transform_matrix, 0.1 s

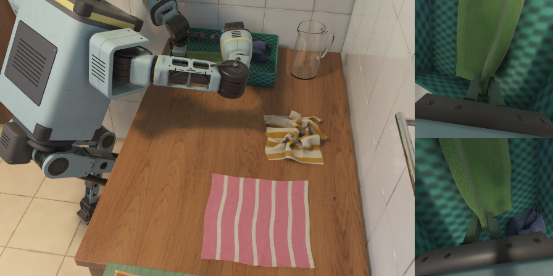R 603 -241 29, 30 22 -93, 76 54 37, 18. L 475 -72 33, 30 22 -93, -75 -55 -37, 20. Base. Camera -504 -1207 1021, 50 51 -70, 71 -70 0
right matrix: -0.580 0.758 0.299 0.603 0.815 0.536 0.222 -0.241 0.008 0.372 -0.928 0.029; gripper: 0.018
left matrix: 0.593 -0.746 0.303 0.475 -0.805 -0.551 0.218 -0.072 0.004 -0.373 -0.928 0.033; gripper: 0.020
base: 0.000 0.000 0.000

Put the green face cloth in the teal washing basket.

right matrix: -0.582 0.757 0.297 0.598 0.813 0.539 0.221 -0.244 0.007 0.371 -0.929 0.031; gripper: 0.042
left matrix: 0.592 -0.747 0.303 0.470 -0.806 -0.551 0.217 -0.075 0.005 -0.373 -0.928 0.036; gripper: 0.041
